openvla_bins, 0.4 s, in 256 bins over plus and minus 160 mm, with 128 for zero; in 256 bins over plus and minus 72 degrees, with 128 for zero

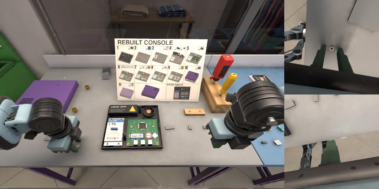R 239 158 410, 0 67 74, 100 -2 1, 0. L -256 195 497, 0 68 74, 0 -74 68, 28. Base. Head 0 48. Camera 521, 0 -68 -74

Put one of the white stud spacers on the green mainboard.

128 128 128 128 128 128 4 128 132 132 128 128 128 66 128 128 128 128 128
